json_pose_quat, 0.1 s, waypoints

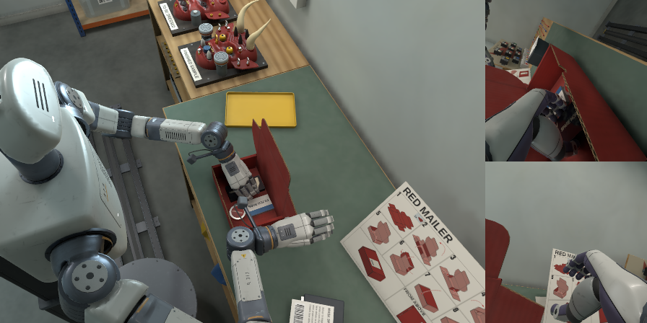R 592 -174 222, 75 16 -64, 66 -32 68, 60, tips 15 9 125, 21 84 125, 4 85 125, -13 85 122, -27 87 109. L 492 85 20, 34 -4 -94, 2 100 -3, 51, tips 15 -15 124, 21 -81 126, 4 -81 126, -12 -76 121, -28 -90 109. Camera 254 -497 1181, 20 50 -84, 93 -37 0
{"right": {"position": [0.592, -0.174, 0.222], "rotation": [0.182, 0.718, 0.553, 0.380], "gripper": 0.060, "thumb": [0.015, 0.009, 0.125], "index": [0.021, 0.084, 0.125], "middle": [0.004, 0.085, 0.125], "ring": [-0.013, 0.085, 0.122], "little": [-0.027, 0.087, 0.109]}, "left": {"position": [0.492, 0.085, 0.020], "rotation": [0.173, 0.008, 0.985, -0.017], "gripper": 0.051, "thumb": [0.015, -0.015, 0.124], "index": [0.021, -0.081, 0.126], "middle": [0.004, -0.081, 0.126], "ring": [-0.012, -0.076, 0.121], "little": [-0.028, -0.090, 0.109]}}

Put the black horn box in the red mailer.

{"right": {"rotation": [0.182, 0.719, 0.554, 0.379], "thumb": [0.015, 0.010, 0.124], "little": [-0.028, 0.087, 0.109]}, "left": {"position": [0.492, 0.085, 0.019], "gripper": 0.053, "thumb": [0.015, -0.013, 0.124], "index": [0.021, -0.083, 0.126], "middle": [0.004, -0.083, 0.126], "ring": [-0.012, -0.078, 0.121], "little": [-0.028, -0.092, 0.108]}}
